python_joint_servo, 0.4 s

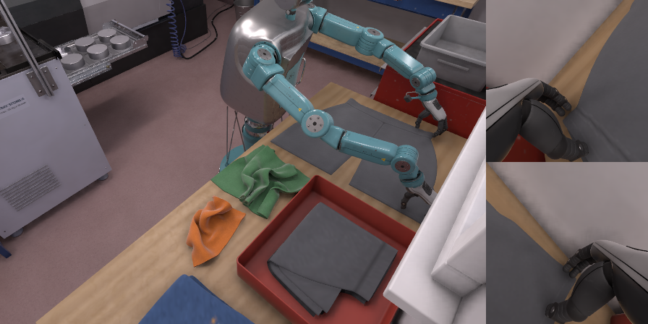R joints 79 22 -32 34 34 -56 3, 754 -374 21, 2 -4 -100, 100 -9 2, 58, tips 15 10 124, 21 83 125, 4 83 125. L joints 93 5 -88 38 68 -48 22, 742 73 26, 2 3 -100, -95 30 -1, 58, tips 15 -10 125, 21 -83 126, 4 -83 126. Torso joints 210. Base. Camera 507 -1137 867, -31 60 -74, 88 47 0
right.servo_j([1.376, 0.391, -0.555, 0.585, 0.598, -0.985, 0.045])
right.gripper.move(0.058)
right.move_thumb(0.015, 0.010, 0.124)
right.move_index(0.021, 0.083, 0.125)
right.move_middle(0.004, 0.083, 0.125)
left.servo_j([1.620, 0.092, -1.539, 0.669, 1.182, -0.835, 0.384])
left.gripper.move(0.058)
left.move_thumb(0.015, -0.010, 0.125)
left.move_index(0.021, -0.083, 0.126)
left.move_middle(0.004, -0.083, 0.126)
torso.move(0.210)
base.move(0.000, 0.000, 0.000)

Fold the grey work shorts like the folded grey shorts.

right.servo_j([1.382, 0.379, -0.554, 0.548, 0.599, -0.962, 0.032])
right.move_thumb(0.015, 0.011, 0.124)
right.move_middle(0.004, 0.084, 0.125)
left.servo_j([1.605, 0.096, -1.546, 0.686, 1.164, -0.824, 0.408])
